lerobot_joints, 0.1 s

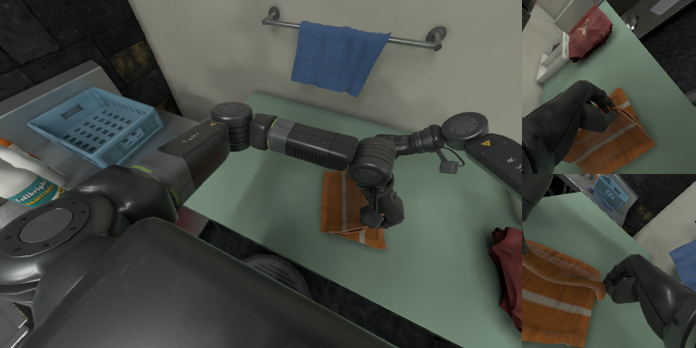R joints 79 38 -83 73 -59 63 113, 527 -125 111, -1 13 -99, -1 99 13, 0, tips 14 50 120, 20 58 126, 4 50 122, -12 50 122, -28 52 109. L joints 77 6 -86 101 70 -65 11, 336 -151 111, -1 10 -99, -11 99 10, 0, tips 17 -43 122, 22 -59 126, 4 -58 125, -12 -52 121, -28 -53 109. Torso joints 298. Base. Head 26 54. Camera 76 30 577, 49 25 -83, 43 -90 -2
{"right_j1.pos": 79.0, "right_j2.pos": 38.0, "right_j3.pos": -83.3, "right_j4.pos": 73.4, "right_j5.pos": -59.4, "right_j6.pos": 63.5, "right_j7.pos": 113.3, "right_grip.pos": 0, "right_thumb_x.pos": 14.3, "right_thumb_y.pos": 49.7, "right_thumb_z.pos": 120.2, "right_index_x.pos": 19.7, "right_index_y.pos": 58.2, "right_index_z.pos": 126.0, "right_middle_x.pos": 4.2, "right_middle_y.pos": 49.5, "right_middle_z.pos": 122.4, "right_ring_x.pos": -12.1, "right_ring_y.pos": 49.9, "right_ring_z.pos": 121.8, "right_little_x.pos": -27.8, "right_little_y.pos": 51.7, "right_little_z.pos": 109.5, "left_j1.pos": 76.8, "left_j2.pos": 6.2, "left_j3.pos": -85.5, "left_j4.pos": 100.7, "left_j5.pos": 70.0, "left_j6.pos": -64.6, "left_j7.pos": 10.6, "left_grip.pos": 0, "left_thumb_x.pos": 17.0, "left_thumb_y.pos": -43.0, "left_thumb_z.pos": 121.8, "left_index_x.pos": 22.2, "left_index_y.pos": -59.0, "left_index_z.pos": 125.8, "left_middle_x.pos": 3.8, "left_middle_y.pos": -57.8, "left_middle_z.pos": 125.4, "left_ring_x.pos": -12.4, "left_ring_y.pos": -51.9, "left_ring_z.pos": 121.2, "left_little_x.pos": -27.7, "left_little_y.pos": -53.2, "left_little_z.pos": 109.5, "t1.pos": 298.2, "forward.pos": 0.0, "left.pos": 0.0, "turn_left.pos": 0.0, "pan.pos": 25.7, "tilt.pos": 54.4}

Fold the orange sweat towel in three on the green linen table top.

{"right_j1.pos": 76.6, "right_j2.pos": 39.2, "right_j3.pos": -82.0, "right_j4.pos": 71.1, "right_j5.pos": -57.5, "right_j6.pos": 64.6, "right_j7.pos": 107.8, "right_grip.pos": 0, "right_thumb_x.pos": 18.1, "right_thumb_y.pos": 66.9, "right_thumb_z.pos": 110.9, "right_index_x.pos": 19.5, "right_index_y.pos": 39.6, "right_index_z.pos": 118.3, "right_middle_x.pos": 4.5, "right_middle_y.pos": 47.1, "right_middle_z.pos": 121.2, "right_ring_x.pos": -12.1, "right_ring_y.pos": 50.7, "right_ring_z.pos": 121.8, "right_little_x.pos": -27.7, "right_little_y.pos": 51.7, "right_little_z.pos": 109.5, "left_j1.pos": 76.1, "left_j2.pos": 2.6, "left_j3.pos": -86.8, "left_j4.pos": 96.7, "left_j5.pos": 68.8, "left_j6.pos": -64.5, "left_j7.pos": 11.0, "left_grip.pos": 0, "left_thumb_x.pos": 18.1, "left_thumb_y.pos": -64.2, "left_thumb_z.pos": 111.5, "left_index_x.pos": 20.2, "left_index_y.pos": -41.4, "left_index_z.pos": 118.7, "left_middle_x.pos": 4.2, "left_middle_y.pos": -49.9, "left_middle_z.pos": 122.0, "left_ring_x.pos": -12.3, "left_ring_y.pos": -51.7, "left_ring_z.pos": 121.1, "left_little_x.pos": -27.6, "left_little_y.pos": -53.2, "left_little_z.pos": 109.5, "t1.pos": 298.2, "forward.pos": 0.0, "left.pos": 0.0, "turn_left.pos": 0.0, "pan.pos": 25.7, "tilt.pos": 54.4}
